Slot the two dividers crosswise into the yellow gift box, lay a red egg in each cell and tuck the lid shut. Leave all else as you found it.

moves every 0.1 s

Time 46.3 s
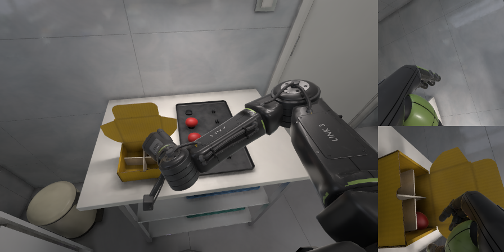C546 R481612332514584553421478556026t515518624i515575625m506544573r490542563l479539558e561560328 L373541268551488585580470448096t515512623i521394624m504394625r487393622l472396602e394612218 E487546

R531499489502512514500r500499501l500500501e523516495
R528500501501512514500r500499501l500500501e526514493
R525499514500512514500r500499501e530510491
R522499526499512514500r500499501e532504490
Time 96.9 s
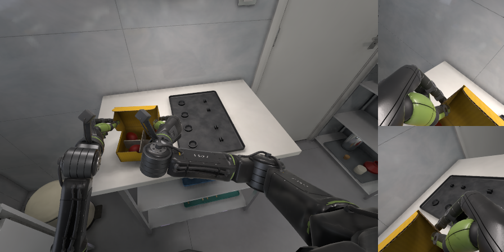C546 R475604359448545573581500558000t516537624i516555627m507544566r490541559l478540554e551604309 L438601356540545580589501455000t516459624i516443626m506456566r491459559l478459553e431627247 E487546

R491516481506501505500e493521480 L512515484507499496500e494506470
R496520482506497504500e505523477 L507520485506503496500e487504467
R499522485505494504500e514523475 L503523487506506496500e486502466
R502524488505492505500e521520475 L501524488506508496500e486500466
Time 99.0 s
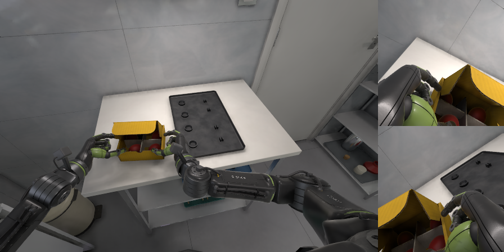C546 R476619347417541538541498591043t515509624i515589621m507544570r490540563l479539558e579609298 L439616345576541551555502416039t515489624i515412623m506456572r491460564l478459556e386604230 E487546

R503497498497486494500i500494503r500500502l500500502 L499497498496515504500i500504502r500500502l500500502
R503497498497485494500t500502500i499491504r500500502 L499497497496515505500i500507502m500500501
R505496499497486495500i500494502e518475513 L497497497496514506500i500505501l501502503e477451519
R515490500498492497500i500497501e521475508 L492496498495508508500
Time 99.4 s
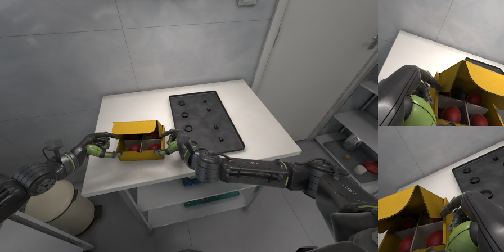C546 R477618345415549518521500598038t515511624i515584625m507544574r490540566l479539560e587599303 L438616343581550531535500406038t514489624i515416625m506457574r491460565l478460558e374584238 E487546

R524481500499497498500i500497500 L488496499495502511500l500501501
R521467503498496494500i500499500 L489496500494501514500
R512458507496493489500 L488496503494502517500
R500459509495492486500e496453529 L487497510495504517500
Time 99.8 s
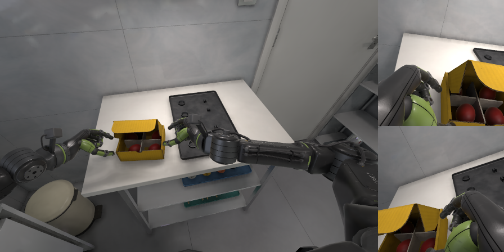C546 R484608347418555512515501599036t515511624i515582625m507544574r490540566l479539560e595585308 L433615344572565524533499406037t514489624i515418625m506457574r491460566l478461559e372577241 E487546

R490465508494491485500 L488499517495506515500
R481472507494491484500 L491499521495508515500
R474477505494491484500 L493498521496510515500
R464482503494491484500 L495498520497511514500
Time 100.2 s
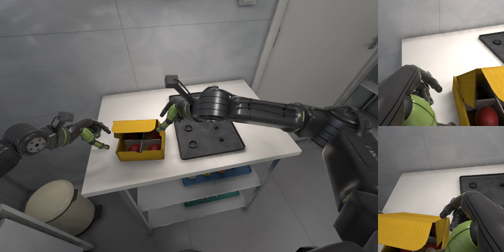C546 R479595350432573496503508600036t515511624i515582625m507544574r490540566l479539560e584569320 L428616351556582512523499403037t514489624i515418625m506457574r491460566l478461559e375575252 E487546

R456487503495492484500 L498498520498512513500
R450493503495493485500e434475518 L501500518499513511500
R449497502495494486500 L504502515500515510500
R459504500497495489500 L505504513501516508500
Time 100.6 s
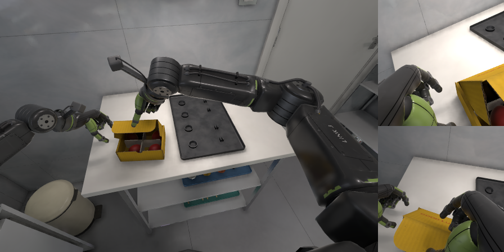C546 R457591351454587480493519598036t515511624i515582625m507544574r490540566l479539560e556558328 L427617360540592499501499400037t514489624i515418625m506457574r491460566l478461559e380574264 E487546

R472509500498496492500 L506505511501516507500
R487507500 L507506510501516507500
L509508510501516506500
L514510509501514504500
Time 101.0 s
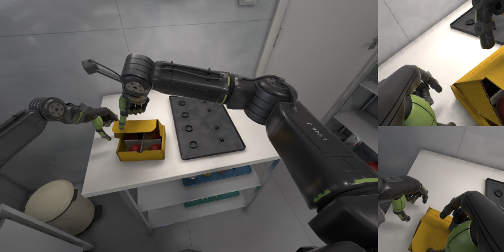C546 R449594351462589477491521597036t515511624i515582625m507544574r490540566l479539560e546557328 L429621364530595492476499403037t514489624i515418625m506457574r491460566l478461559e387575272 E487546

L519511506501511503500
L518508497e505501505
L513504490500501501500
L507500492
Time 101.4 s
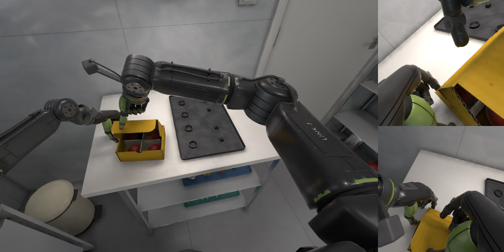C546 R449594351461589477491521597036t515511624i515582625m507544574r490540566l479539560e546558328 L435625364526596490467499406037t514489624i515418625m506457574r491460566l478461559e389576275 E487546

L503499496
hold
hold
hold
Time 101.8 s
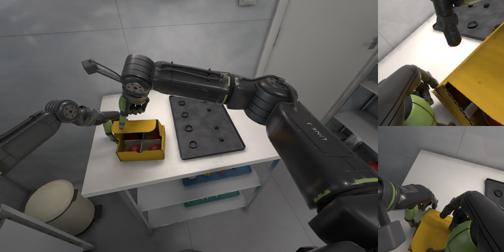C546 R449594351461589477491521597036t515511624i515582625m507544574r490540566l479539560e546558328 L436625363526596490467499406037t514489624i515418625m506457574r491460566l478461559e389576275 E487546

hold
L502498499
R502498499
L502498499
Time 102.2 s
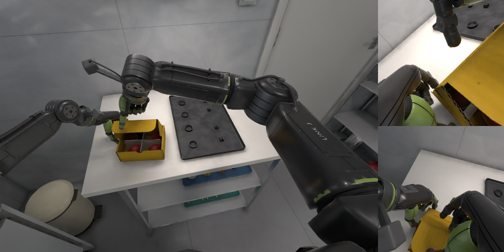C546 R449594351461589477491521597036t515511624i515582625m507544574r490540566l479539560e546558328 L436625363526596490467499406037t514489624i515418625m506457574r491460566l478461559e389576275 E487546

hold
hold
hold
R502504502500502500500
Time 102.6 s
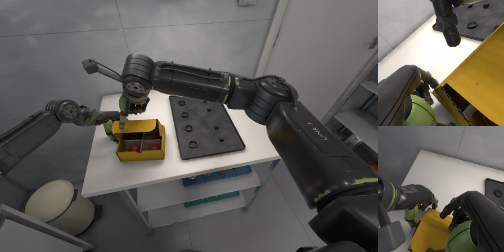C546 R449594352461589477491521597036t515511624i515582625m507544574r490540566l479539560e546557328 L436625363526596490467499406037t514489624i515418625m506457574r491460566l478461559e389576275 E487546

R502509503500504500500
R502512498
R501513493501501500500
R502513491504500500500
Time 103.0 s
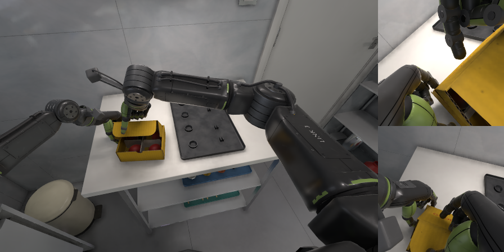C546 R449600351461590479495520598036t515511624i515582625m507544574r490540566l479539560e546560327 L436625363526596490467499406037t514489624i515418625m506457574r491460566l478461559e389576275 E487546

R502513491506500501500
R502512493511500501500e503504500
R501512495515500501500
R501511496515500501500
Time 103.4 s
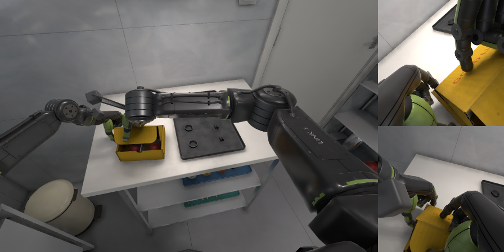C546 R449605349460591496494502600037t515511624i515582625m507544574r490540566l479539560e547562327 L436624363526596490467499406037t514489624i515418625m506457574r491460566l478461559e389576275 E487546

R501511498513500501500
R501511504
R501511510501500500500
R501508512496500500500t500503501r500501501
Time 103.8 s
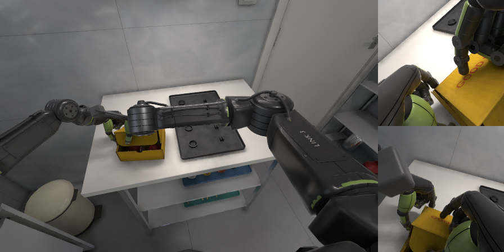C546 R449610351460591502494495600039t515509624i515582625m507544574r490540566l479539560e548566327 L436624363526596490467499406037t514489624i515417625m506457574r491460566l478461559e389575275 E487546

R500506510493500500500t499504501
hold
R501500501t499505500
hold
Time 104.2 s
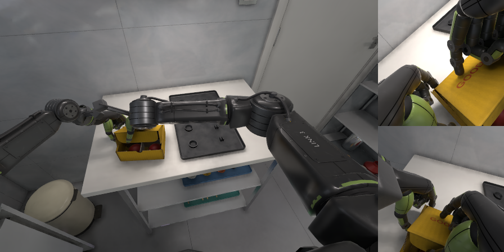C546 R449611353460591497494500600037t515510625i515582625m507544574r490541566l479539560e547566327 L436624363526596490467499406037t514489624i515417625m506457574r491460566l478461559e389575275 E487546

hold
Rt500504499
Rt500504499
R501501497 Li500501501
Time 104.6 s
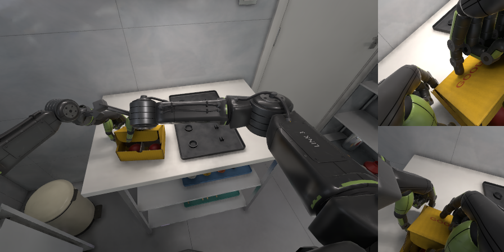C546 R449611353460591497494500600036t515512624i515582625m507544574r490541566l479539560e548566327 L436624363526596490467499406037t514489624i515417625m506457574r491460566l478461559e389575275 E487546

R501504494501501500500
R501507493505501500500r500499500
R501507493507500501500
R501508493508500501500e500503499 Li500501500
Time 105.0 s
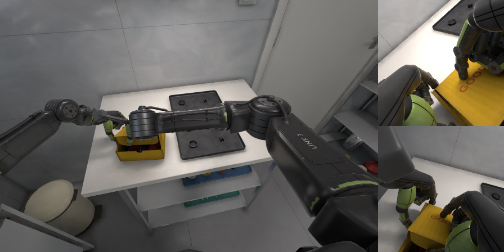C546 R449614351459591505495492600036t515512624i515583625m507544574r490540566l479539560e547568326 L436624363526596490467499406037t514489624i515417626m506457574r491460566l478461559e389576275 E487546

R501507494507500501500t500502500e500503499
R501505496t500501500e499504499 Li500501499
Re499504499
hold
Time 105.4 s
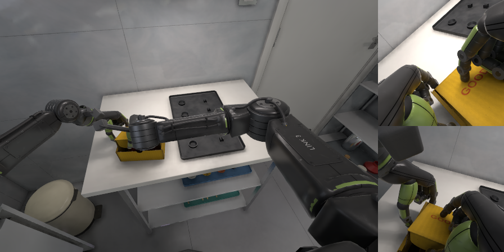C546 R449616351459590510495487599037t515511624i515584625m507544574r490540566l479539560e547570326 L436625363526596490467499406037t514489624i515418625m506457574r491460566l478461559e389576275 E487546

Rr500500499
Rt500499500i499500500
R501503497t500487500i499511500 Li501501500
R502504495t501485500i500513500
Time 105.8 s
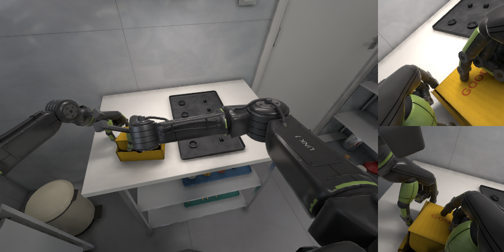C546 R449617350459591509495487599049t514503624i515591626m507544574r490540566l479539560e547570326 L436625363526596490467499406037t514489624i515418625m506457574r491460566l478461559e389576275 E487546

R502503495498500499500t501487500i500512500r500500501
R501500496497500499500t500495500i500505500
R501498496t500501500i500499500 Li500501500
R501498496498499501500t500503500i500496500 Li499500500
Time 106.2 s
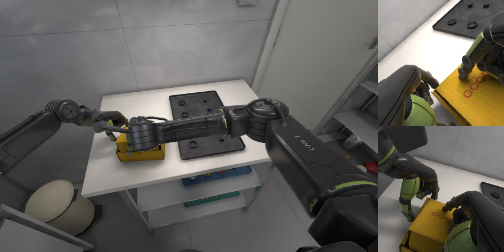C546 R450617348459591507495490599059t515496624i515598625m507544574r490540566l479539560e547570326 L436625363526596490467499406037t514489624i516418625m506457574r491460566l478461559e389576275 E487546

R501499496498500500500t500503500
R501499496498500500500i500497500
R501498496497500500500
R501498498497500500500i500497501
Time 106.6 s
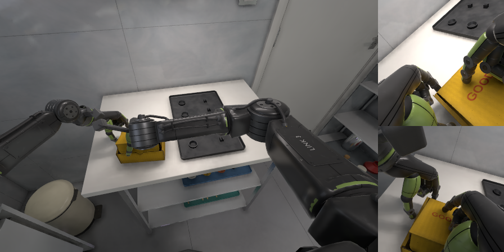C546 R450617347460591503495494600056t515498624i515597625m507544574r490540566l479539560e547570326 L436625363526596490467499406037t514489624i515418625m506457574r491460566l478461559e389576275 E487546

R501499498i500497501
R501501498
R501503498i500496500
R501505497
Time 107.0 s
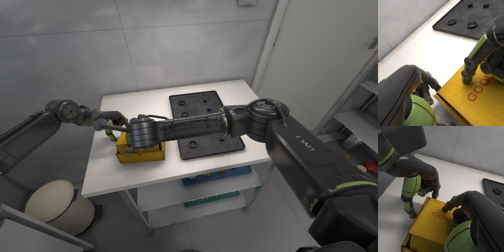C546 R450617347459591503495494600056t515499624i515597625m507544574r490540566l479539560e547570326 L436625363526596490467499406037t514489624i515418625m506457574r491460566l478461559e389576275 E487546

R501505497i500495501
R501503497
R501502498
R501502498
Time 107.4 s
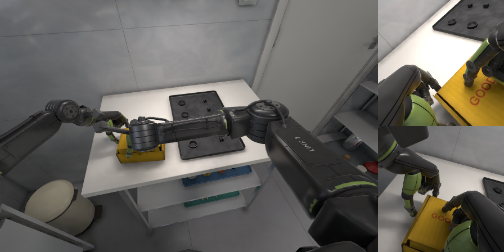C546 R450618346459591503495494600056t515499624i515596625m507544574r490540566l479539560e547571326 L436625363526596490467499406037t514489624i515418625m506457574r491460566l478461559e389576275 E487546

Ri500495501
hold
Ri500494501
R501503498498500500500
R501506497496500500500
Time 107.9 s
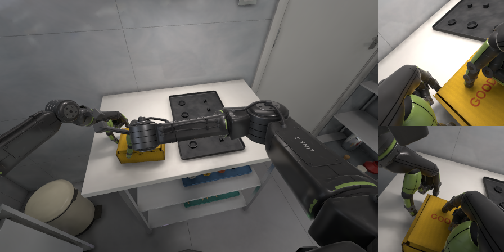C546 R450619346459591502495496600056t515499624i515596625m507544574r490540566l479539560e547571326 L436625363526596490467499406037t514489624i515418625m506457574r491460566l478461559e389576275 E487546

R501507496496500500500
R501508496496499500500i499493501
R501507497496499500500
hold
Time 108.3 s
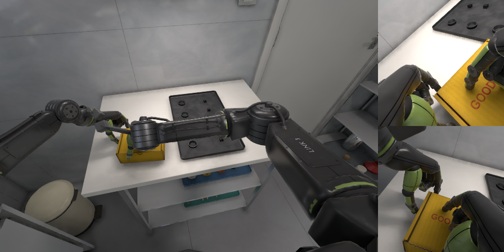C546 R449620346459591499495498600057t515499624i515598625m507544574r490540566l479539560e547572326 L436625364526596490467499406037t514489624i515418625m506457574r491460566l478461559e389576275 E487546

R501507498497500499500i499491501
hold
Rt500497500i499493501 Lt500502500i500497500
R501497497t500496500i499495502e500493502 L496497502t500514500i500485500
R502482497497500499500 L489495506
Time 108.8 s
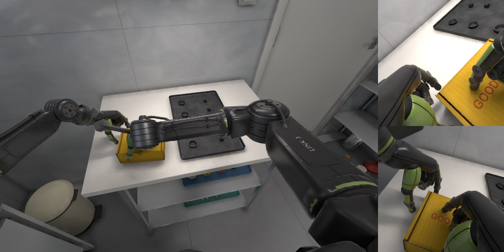C546 R450619345459591499495499600059t515496624i515596626m507544574r490540566l479539560e547571326 L435624364526596490467499406044t514493625i514412625m506457574r491460566l478461559e389576275 E487546

R512472498500501500500i499498501 L483490505t501510500
R528472498503502501500i500504499 L482484500501499500500
R539477498504502501500i500506499 L484479493502496500500
R543481498505502501500e539492499 L488477486503493500500
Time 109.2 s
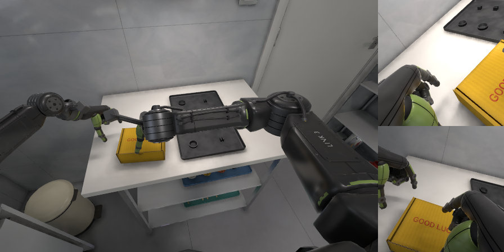C546 R462607345458591504497495600061t515495624i514598626m507544574r490540566l479539560e557566327 L427617364527596493471501404058t515503625i515403625m506457574r491460566l478461559e386573273 E487546

R543484498505503501500e539491497 L489478483504492500500
R542485498505503502500e538493494 L490479482504492499500
R542486498505502501500e541493492 L491480482504492499500
R542486498505502501500e540494489 L492481483504492499500
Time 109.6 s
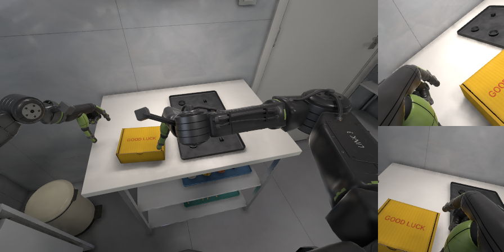C546 R481601344457589513501486599062t515494624i514599626m507544574r490540566l479539560e575563324 L422609357528596503483508402058t515503625i515403625m506457574r491460566l478461559e378570262 E487546

R536488498505502501500e535494489 L494484486503493499500
R526491498503502501500 L496488490502495500500
R515495499502501500500 L498493494501498500500
R506497500501500500500
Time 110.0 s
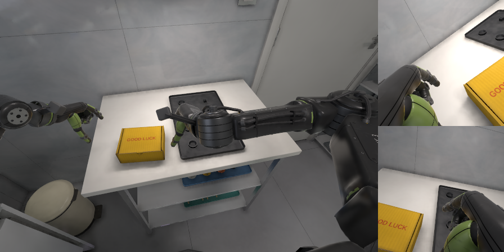C546 R490598345456588518504482598062t515494624i514599626m507544574r490540566l479539560e586561321 L420604353528596507489510401058t515503625i515403625m506457574r491460566l478461559e374567256 E487546

hold
R500500499
hold
hold
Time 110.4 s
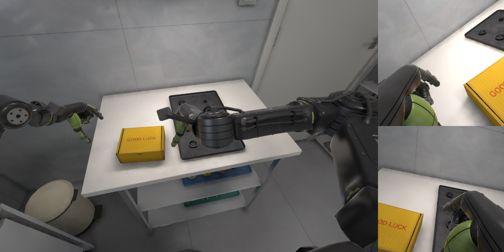C546 R490598344456588518504482598062t515494624i514599626m507544574r490540566l479539560e587561320 L420604353529596507489510401058t515503625i515403625m506457574r491460566l478461559e374567256 E487546

L501498499
hold
hold
hold
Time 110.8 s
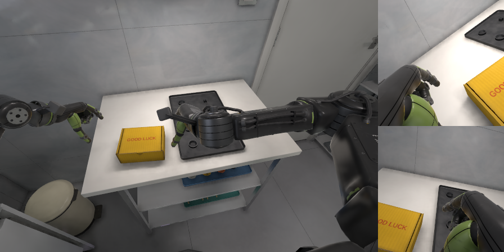C546 R490598344456588518504482598062t515494624i514599626m507544574r490540566l479539560e587561320 L420604353529596507489510401058t515503625i515403625m506457574r491460566l478461559e374567256 E487546

done
